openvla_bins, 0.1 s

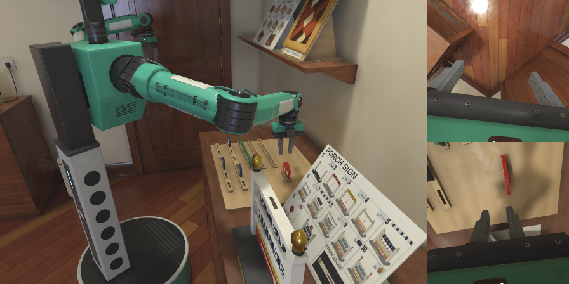R 286 36 1117, 5 90 44, 99 -8 6, 28. L -362 -488 1638, 5 90 44, -67 -30 68, 110. Base. Camera 705, -5 -89 -44

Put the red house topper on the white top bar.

133 130 139 129 127 128 64 128 128 128 128 128 128 255 128 128 128
